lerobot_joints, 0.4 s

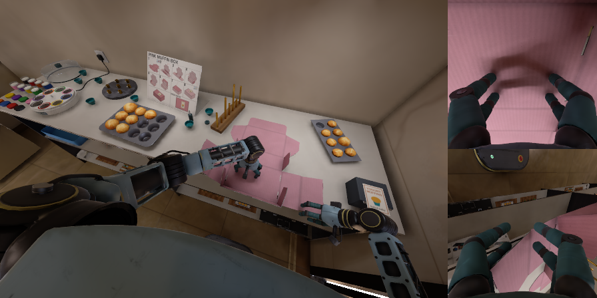R joints -19 34 3 104 63 -73 -86, 360 -266 27, 16 50 -85, 3 86 51, 35, tips 19 -26 131, 19 26 131, -19 25 131, -19 -27 131. L joints 41 6 -64 66 36 -81 -41, 481 17 17, 8 -1 -100, 4 100 0, 81, tips 19 49 131, 19 -49 131, -19 -48 131, -19 48 131. Torso joints 883. Base. Head 18 55. Camera 119 21 692, 55 18 -82, 31 -95 0
{"right_j1.pos": -18.6, "right_j2.pos": 34.0, "right_j3.pos": 2.7, "right_j4.pos": 104.1, "right_j5.pos": 63.3, "right_j6.pos": -73.3, "right_j7.pos": -85.8, "right_grip.pos": 31, "right_thumb_x.pos": 18.6, "right_thumb_y.pos": -25.7, "right_thumb_z.pos": 131.1, "right_index_x.pos": 18.6, "right_index_y.pos": 25.6, "right_index_z.pos": 131.0, "right_middle_x.pos": -18.6, "right_middle_y.pos": 25.5, "right_middle_z.pos": 131.0, "right_ring_x.pos": -18.6, "right_ring_y.pos": -26.5, "right_ring_z.pos": 131.1, "left_j1.pos": 41.1, "left_j2.pos": 6.0, "left_j3.pos": -63.8, "left_j4.pos": 65.6, "left_j5.pos": 35.6, "left_j6.pos": -80.6, "left_j7.pos": -41.2, "left_grip.pos": 73, "left_thumb_x.pos": 18.6, "left_thumb_y.pos": 48.9, "left_thumb_z.pos": 131.0, "left_index_x.pos": 18.6, "left_index_y.pos": -48.8, "left_index_z.pos": 131.2, "left_middle_x.pos": -18.6, "left_middle_y.pos": -48.1, "left_middle_z.pos": 131.3, "left_ring_x.pos": -18.6, "left_ring_y.pos": 48.0, "left_ring_z.pos": 130.9, "t1.pos": 882.9, "forward.pos": 0.0, "left.pos": 0.0, "turn_left.pos": 0.0, "pan.pos": 18.0, "tilt.pos": 55.0}

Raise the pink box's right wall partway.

{"right_j1.pos": -15.8, "right_j2.pos": 35.4, "right_j3.pos": -0.7, "right_j4.pos": 122.8, "right_j5.pos": 55.5, "right_j6.pos": -83.3, "right_j7.pos": -66.3, "right_grip.pos": 32, "right_thumb_x.pos": 18.2, "right_thumb_y.pos": -25.3, "right_thumb_z.pos": 131.1, "right_index_x.pos": 18.6, "right_index_y.pos": 25.1, "right_index_z.pos": 131.3, "right_middle_x.pos": -18.6, "right_middle_y.pos": 25.4, "right_middle_z.pos": 131.1, "right_ring_x.pos": -18.6, "right_ring_y.pos": -25.0, "right_ring_z.pos": 131.4, "left_j1.pos": 40.9, "left_j2.pos": 5.8, "left_j3.pos": -64.0, "left_j4.pos": 64.8, "left_j5.pos": 35.2, "left_j6.pos": -79.7, "left_j7.pos": -41.2, "left_grip.pos": 70, "left_thumb_x.pos": 18.4, "left_thumb_y.pos": 46.2, "left_thumb_z.pos": 131.3, "left_index_x.pos": 18.6, "left_index_y.pos": -48.6, "left_index_z.pos": 131.4, "left_middle_x.pos": -18.6, "left_middle_y.pos": -48.4, "left_middle_z.pos": 131.3, "left_ring_x.pos": -18.6, "left_ring_y.pos": 48.4, "left_ring_z.pos": 130.9, "t1.pos": 882.9, "forward.pos": 0.0, "left.pos": 0.1, "turn_left.pos": 0.0, "pan.pos": 18.1, "tilt.pos": 55.0}
